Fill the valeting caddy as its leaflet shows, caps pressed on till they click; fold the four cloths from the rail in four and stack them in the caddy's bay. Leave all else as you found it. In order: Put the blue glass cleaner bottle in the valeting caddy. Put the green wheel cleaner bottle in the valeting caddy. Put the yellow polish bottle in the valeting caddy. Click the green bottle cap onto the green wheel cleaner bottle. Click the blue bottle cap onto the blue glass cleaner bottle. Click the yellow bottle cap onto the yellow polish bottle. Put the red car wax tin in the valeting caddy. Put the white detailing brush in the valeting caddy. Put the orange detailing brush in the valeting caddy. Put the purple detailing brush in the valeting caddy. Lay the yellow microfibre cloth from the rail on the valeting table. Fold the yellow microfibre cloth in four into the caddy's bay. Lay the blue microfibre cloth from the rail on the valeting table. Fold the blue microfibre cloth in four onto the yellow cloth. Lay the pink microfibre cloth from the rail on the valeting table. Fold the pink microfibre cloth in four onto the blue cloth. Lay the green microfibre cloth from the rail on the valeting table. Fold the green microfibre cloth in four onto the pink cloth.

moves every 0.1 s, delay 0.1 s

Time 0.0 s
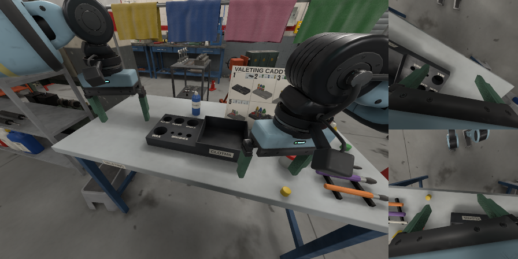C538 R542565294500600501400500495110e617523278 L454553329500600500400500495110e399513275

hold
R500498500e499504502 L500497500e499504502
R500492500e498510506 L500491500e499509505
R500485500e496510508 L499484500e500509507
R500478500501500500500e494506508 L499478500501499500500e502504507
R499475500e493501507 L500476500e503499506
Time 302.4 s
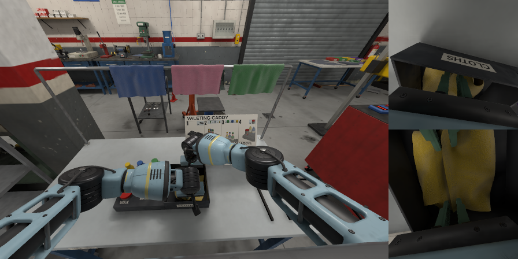C538 R498660354500600493400500495017e551579308 L498660324499598519400500495017e425588297

hold
hold
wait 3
L500500500500500500503
hold
hold
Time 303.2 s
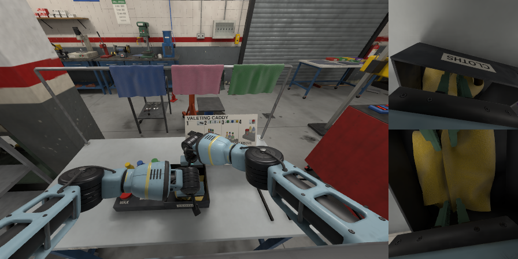C538 R498660354500600493400500495017e551579308 L498660324499598519400500495017e425588297

L500500500500500500497
hold
hold
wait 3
L500501500500500500503
hold
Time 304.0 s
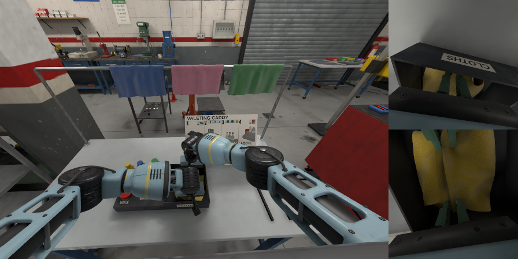C538 R498660354500600493400500495017e551579308 L498660324499598519400500495014e425588297

L501500499500500500497
hold
L500500500
hold
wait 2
L500500500500500500503
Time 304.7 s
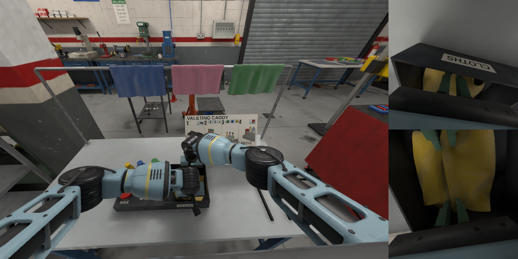C538 R498660354500600493400500495017e551579308 L498660324499598519400500495014e425588297

hold
hold
L500500500500500500497
hold
hold
L500500500500500500509
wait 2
R500500500500500500497 L500500500500500500497
hold
R500500500500500500497 L500500500500500500497
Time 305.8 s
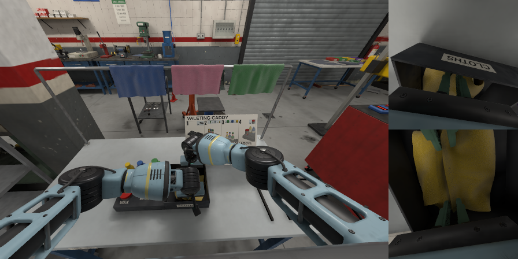C538 R498660354500600493400500495014e551579308 L498660324499598519400500495013e425588297

hold
hold
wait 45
R500500500500500500497 L500500500500500500497
R500500500500500500507 L500500500500500500507
R500500500500500500497 L500500500500500500497
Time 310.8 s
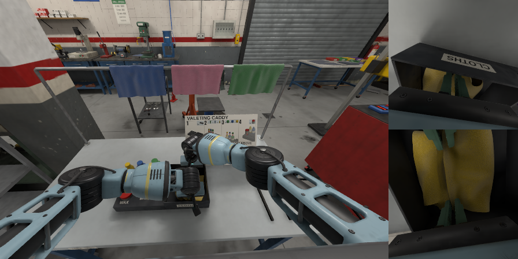C538 R498660354500600493400500495007e551579308 L498660324499598519400500495004e425588297

R500500500500500500497 L500500500500500500497
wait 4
R500500500500500500507
hold
R500500500500500500507
hold
hold
R501499500 L501499500
R501498500 L501498500
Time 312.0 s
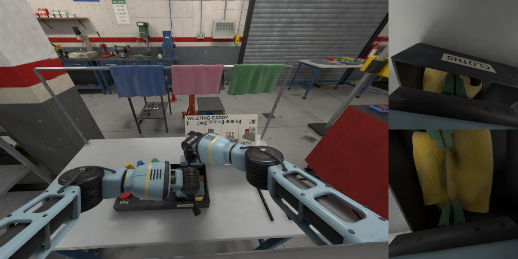C538 R498660354500600493400500495006e551579308 L498660324499598519400500495002e425588297

R502497500 L502496500
R503496500 L503495500
R504495500 L504495500
R504496499 L504496499
R504497499 L504498499
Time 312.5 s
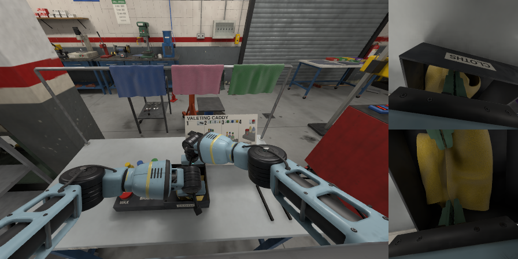C538 R500658354500600493400500495006e553578309 L499658324499598519400500495002e426588298

R505499499 L505499500
R506500500 L506499500
R506500500 L506500499
R505501500 L505502499
R505503499 L504503500
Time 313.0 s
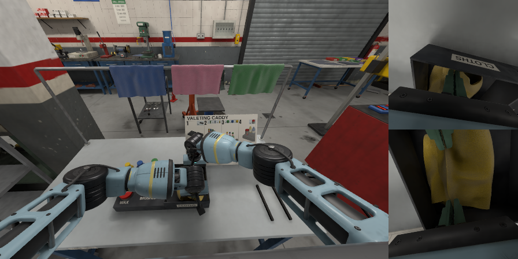C538 R502658353500600493400500495006e557578309 L502657323499598519400500495002e428588298

R503504499 L503504499
R503504499 L503504499
R502504499 L502504499
R501504500 L501504500
hold
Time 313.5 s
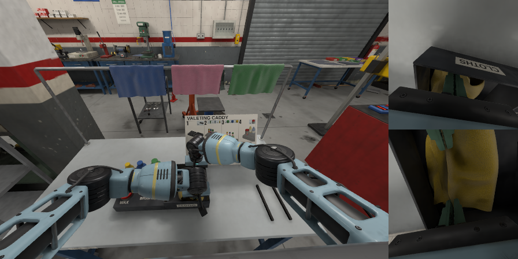C538 R504659353500600493400500495006e559579309 L504659323499598520400500495002e430589298

hold
hold
hold
R500500500500500500490 L500500500499500500506
hold
R501500500500500500512 L501500500500500500510
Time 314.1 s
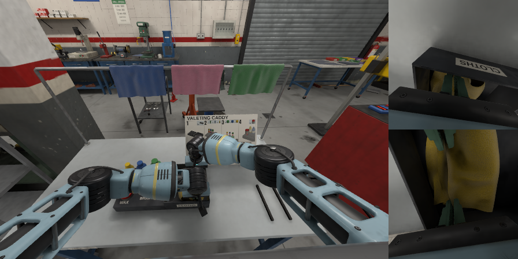C538 R504660353500600493400500495005e558579309 L504660323499598519400500495006e430589298

hold
R502499500500500500524 L502499500500500500512
hold
R501496500500500500522 L501496500500500500505
R500492500 L500492500
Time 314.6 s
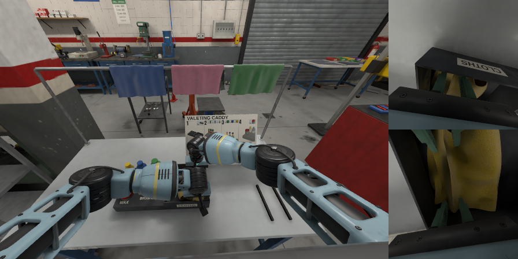C538 R505659353501600493400500495033e559579309 L505659323499598519400500495034e431589298

R498488501500500500504 L499488500500500500504
R497486501 L498486500
R494486501500500500504 L496486500500500500504
R492487501 L494487500e492490504
R488489501500500500503 L490489500500500500503
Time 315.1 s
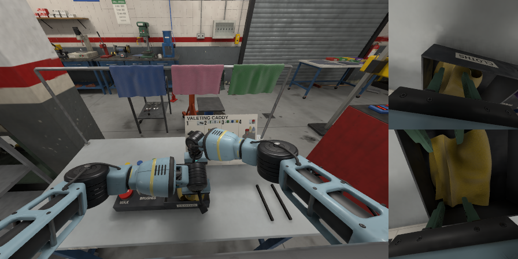C538 R503653354501600493400500495042e560575310 L503653323499598519400500495042e429587299

R484491501 L487490500
R481492500500500500504 L485491499500500500504
R481492500 L484492499
R483492501 L485493499
R487494501 L489494500
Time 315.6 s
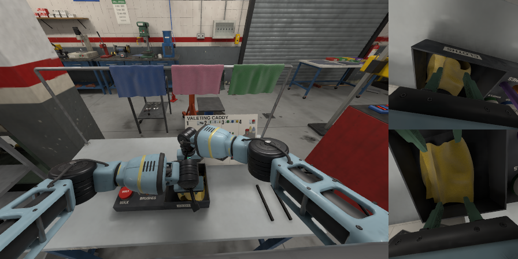C538 R494648354501600493400500495049e552573310 L496648322499598519400500495049e422583299

R492496500 L493496500
R496499500
hold
hold
hold
R499501500500500500497 L499501500500500500497
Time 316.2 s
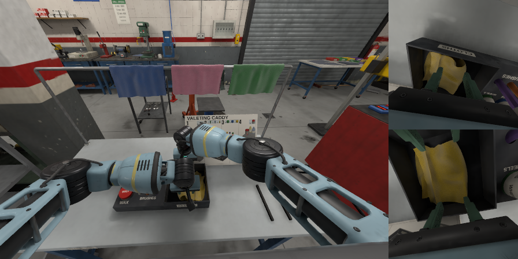C538 R491647354501600493400500495049e548572310 L494646322499598519400500495049e418582299

R498503500500500500486 L498503500500500500486
R495506500 L495506500
R493508500500500500488 L493509500500500500488
R492509499 L492510500
R492509499500500500488 L493509500500500500488
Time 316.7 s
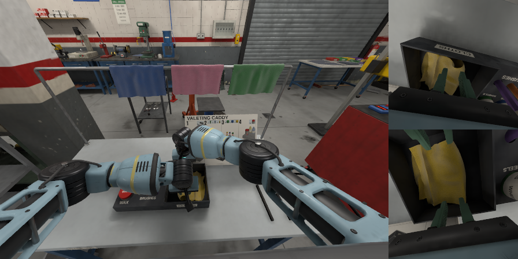C538 R489649354501600493400500495023e545574308 L492649322499598519400500495023e417583298

R493509500 L493509500
R493509500 L493509500
R494509500 L494509500
R495509500 L495509500
R495509500 L495510500
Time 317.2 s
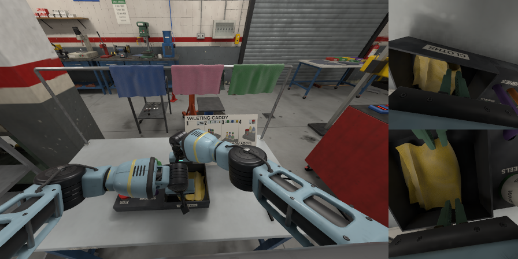C538 R485654354501600493400500495011e537576305 L488654323499598519400500495011e414585296

R495509500 L495509500
R495508500 L496508500500500500497
R497507500 L497507500500500500503e499500500
R498504500 L497507499500500500503
L497506500
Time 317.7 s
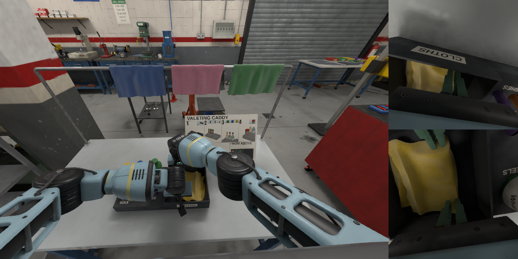C538 R483658353501600492400500495011e529579301 L486658322499598519400500495005e413586295

hold
L500501500
hold
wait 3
R500499500 L500498500
R500497500 L499496500
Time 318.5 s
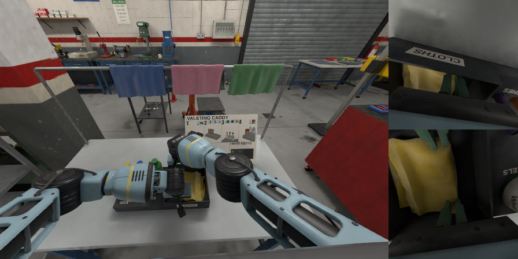C538 R483659353501600493400500495011e528579300 L485660322499598519400500495009e412587294

R499493500 L499491500
R498490500 L499488500
R499488500 L499486500
R500487500500499501504 L499486500501500501505
R502486501 L502484500
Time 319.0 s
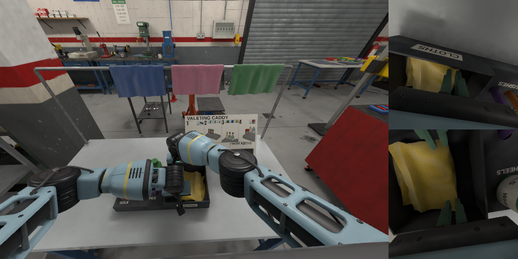C538 R482655353501600493400500495011e531577303 L485655322499598519400500495009e411585295

R505486501500500500509 L505484500500500500507
R508484501 L508483499
R511481502500500500507 L509482498500500500507e506490506
R512480503 L510480498
R511482503 L510481498
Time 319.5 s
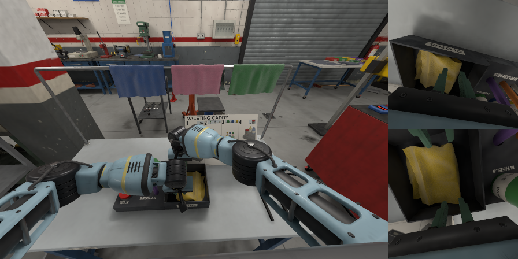C538 R485646354500600493400500495028e541572308 L488646322499598520400500495028e413581297

R508487502 L508486498
R505491502 L505491500
hold
R501500500500500500503 L500499500500500500503
hold
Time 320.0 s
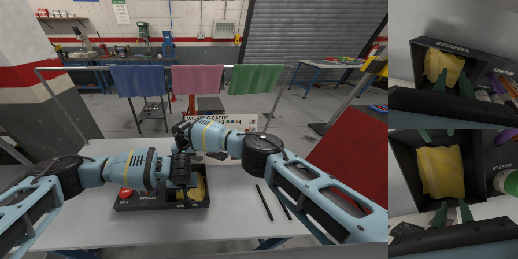C538 R489640355500600493400500495028e547569310 L491640321499598520400500495028e415578299

L500500500
hold
R500500500
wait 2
R501495500500501500500 L500496500500499500500
R503489501501502500503 L499489500500498500500
R505479502503504500500 L499478501501496500500
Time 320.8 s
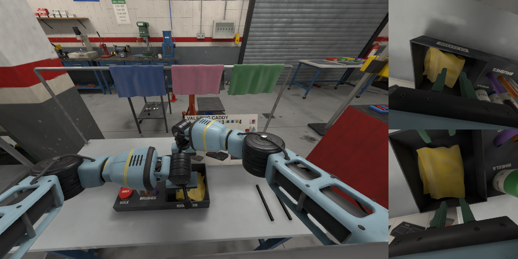C538 R490638355500600494400500496031e548568310 L491638321498598520400500494031e415578299

R508471503504506500503 L498470501502494500504
R510463504504508500500 L497462501503492500500e499480506
R511459505505509500500 L496459502502491500500
R511459505505510499500 L495459504502490501500
R512462506505511498503 L494462506503489501500
